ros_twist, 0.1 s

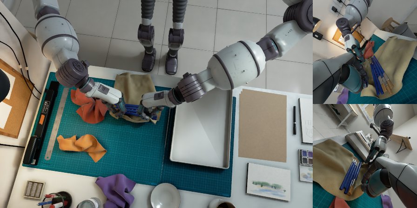R 688 -123 72, 38 14 -92, 6 98 17, 0, tips 22 51 151, 29 70 154, 6 68 153. L 685 23 78, 37 -13 -92, -4 99 -16, 0, tips 20 -51 151, 29 -64 154, 6 -65 153. Base. Camera 924 78 1038, -29 -3 -96, -14 99 1

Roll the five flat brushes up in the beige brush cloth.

right_twist: {linear: {x: -0.021, y: 0.001, z: 0.020}, angular: {x: 0.01, y: -0.08, z: 0.00}}
right_gripper: {position: 0.000}
right_thumb: {thumb_x: 0.000, thumb_y: 0.000, thumb_z: 0.000}
right_index: {index_x: 0.000, index_y: 0.000, index_z: 0.000}
right_middle: {middle_x: 0.000, middle_y: 0.000, middle_z: 0.000}
left_twist: {linear: {x: -0.022, y: -0.002, z: 0.020}, angular: {x: -0.04, y: -0.07, z: 0.02}}
left_gripper: {position: 0.000}
left_thumb: {thumb_x: 0.000, thumb_y: 0.000, thumb_z: 0.000}
left_index: {index_x: 0.000, index_y: 0.000, index_z: 0.000}
left_middle: {middle_x: 0.000, middle_y: 0.000, middle_z: 0.000}
cmd_vel: {linear: {x: 0.000, y: 0.000}, angular: {z: 0.00}}
